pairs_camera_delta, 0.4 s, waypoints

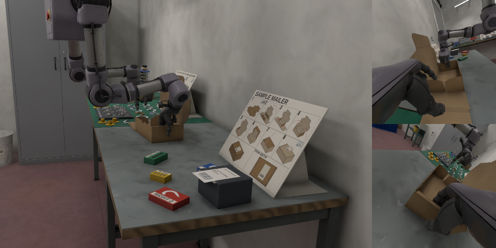R -90 36 1482, -1 97 25, -45 -23 86, 32, tips 15 23 124, 23 70 125, 5 70 125, -11 39 66, -27 37 59. L -237 -101 1775, 3 93 -35, -74 26 62, 41, tips 14 -8 124, 24 -84 127, 5 -44 74, -11 -40 66, -27 -38 59. Base. Camera 420, 3 -97 -23

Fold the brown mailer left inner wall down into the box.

R: position x=-4 y=+11 z=+0 rotation rx=-1.0 ry=-0.4 rz=+1.3 thumb thumb_x=+0 thumb_y=+0 thumb_z=+0 index index_x=+0 index_y=+0 index_z=+0 middle middle_x=+0 middle_y=+0 middle_z=+0 ring ring_x=+0 ring_y=+0 ring_z=+7 little little_x=+0 little_y=+0 little_z=+0 | L: position x=-15 y=+51 z=+35 rotation rx=+18.3 ry=+19.8 rz=-7.9 grip=-1 thumb thumb_x=+0 thumb_y=+0 thumb_z=+0 index index_x=+0 index_y=-2 index_z=-1 middle middle_x=+0 middle_y=+0 middle_z=+0 ring ring_x=+0 ring_y=+0 ring_z=+0 little little_x=+0 little_y=+0 little_z=+0 | base forward=+0 left=+0 turn_left=+0.0
